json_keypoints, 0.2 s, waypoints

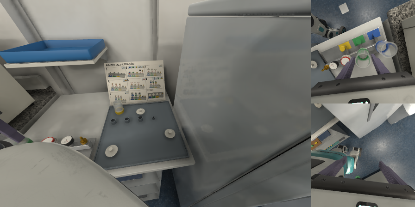R 161 -243 1179, 0 0 -100, 0 -100 0, 128. L 38 644 1012, 0 0 -100, -44 90 0, 65. Base. Head 31 40. Camera 142 44 1373, 65 40 -64, 52 -85 0
{"right": {"points": [160.5, -243.1, 1298.8, 160.8, -169.1, 1178.8, 160.5, -317.1, 1178.8]}, "left": {"points": [37.6, 644.2, 1131.9, 19.1, 682.0, 1011.8, 56.2, 605.9, 1012.0]}, "base": [0.0, 0.0, 0.000], "head": [0.549, 0.699]}

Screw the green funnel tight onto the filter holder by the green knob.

{"left": {"points": [37.7, 644.1, 1131.9, 28.1, 664.0, 1011.9, 47.6, 623.7, 1012.0]}, "base": [0.1, 0.0, 0.000]}
